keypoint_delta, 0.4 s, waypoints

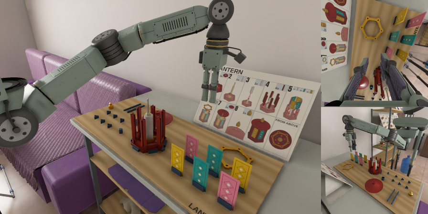R 167 235 589, 0 100 -1, -53 -1 -85, 32. Base. Camera 480, 0 43 90, 100 0 0

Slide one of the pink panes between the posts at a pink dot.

R496506497496499491506499508 B500500500
